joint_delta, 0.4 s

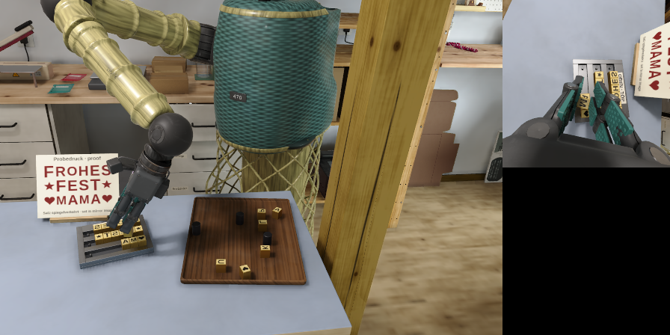R joints 110 10 61 96 -93 -85 -42, 763 37 941, 28 -41 -87, -83 -56 0, 21. Torso joints 631. Base. Camera 1269 607 1460, -79 -40 -47, -48 88 4

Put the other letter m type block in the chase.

R502545479548416584370479 T499 B500500500
